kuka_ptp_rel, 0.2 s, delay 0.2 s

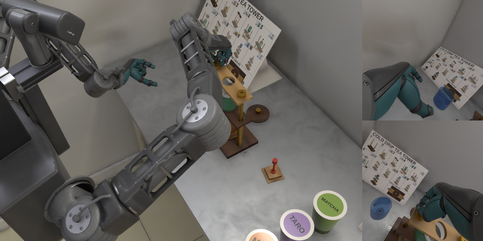R joints 109 12 -106 73 -105 75 -101, 668 -13 1086, 0 1 -100, 97 -25 0, 0, tips 30 53 116, 24 57 124, 4 59 125, -10 43 56. L joints 124 40 -147 134 19 -72 -166, 538 174 998, 67 -47 -58, -58 -81 0, 47, tips 15 -4 124, 16 -89 126, 6 -44 74, -10 -40 66. Torso joints 330. Base. Camera -23 -696 2010, 38 50 -78, 73 -68 -8

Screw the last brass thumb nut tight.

R: PTP_REL {A1 0.01, A2 0.06, A3 -0.01, A4 0.12, A5 -0.01, A6 0.02, A7 0.06}
R: SET_thumb({thumb_x 0.3, thumb_y 1.6, thumb_z -1.4})
R: SET_index({index_x -0.5, index_y -1.4, index_z -0.3})
R: SET_middle({middle_x 0.1, middle_y -2.2, middle_z 0.2})
L: PTP_REL {A1 -0.02, A2 -0.01, A3 0.00, A4 0.06, A5 0.00, A6 -0.06, A7 0.03}
L: GRIP(46.9)
